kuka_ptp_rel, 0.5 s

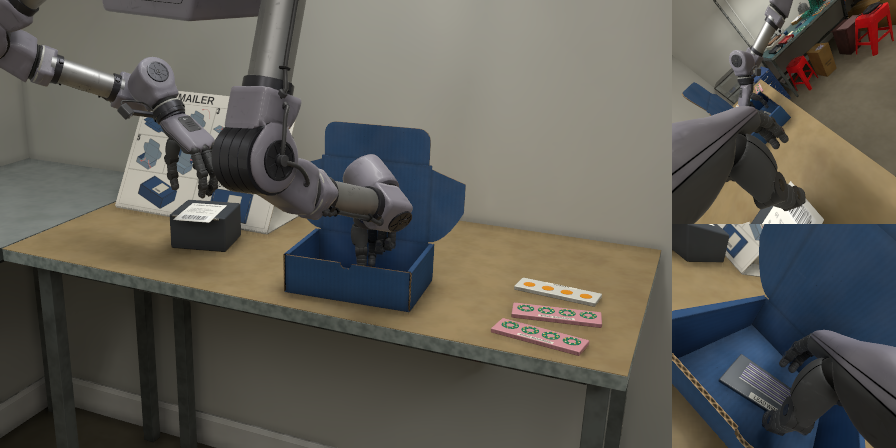R joints -28 7 99 -142 44 126, 269 -135 840, 0 0 -100, 79 61 0, 65, tips 15 7 124, 24 87 125, 5 88 125, -11 40 66, -27 38 60. L joints -49 38 122 -114 55 101, 119 192 956, 0 -1 -100, -17 99 -1, 66, tips 15 -7 125, 24 -87 125, 5 -87 126, -11 -40 66, -27 -38 59. Torso joints 627. Base. Camera -804 -1121 1415, 67 67 -32, 71 -71 1

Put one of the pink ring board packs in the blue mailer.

R: PTP_REL {A1 1.95, A2 15.57, A3 9.30, A4 6.14, A5 6.12, A6 13.49}
R: GRIP(66.4)
R: SET_middle({middle_x 0.0, middle_y -1.3, middle_z 0.1})
L: PTP_REL {A1 -0.11, A2 0.24, A3 0.01, A4 0.12, A5 -0.19, A6 0.03}
L: GRIP(65.7)
